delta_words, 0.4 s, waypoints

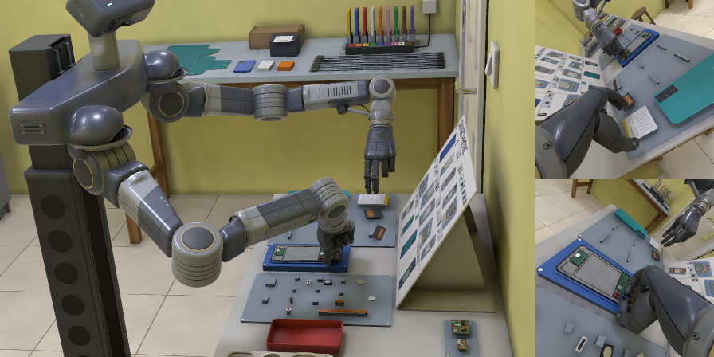R 68 883 1555, -2 100 2, 19 -2 98, 6, tips 17 32 106, 18 61 108, 6 44 70, -10 41 62, -22 40 56. L 205 838 1852, -1 100 -2, 22 3 98, 65, tips 15 -7 124, 24 -87 126, 6 -87 125, -10 -41 66, -22 -39 60. Base. Camera 895, -3 40 92, 100 8 0

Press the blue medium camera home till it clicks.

R up 7 close 6t500505500i501496500m500500505r500499503l501499504 L right 0 open 1t500500500m500500500r500500500l500500500
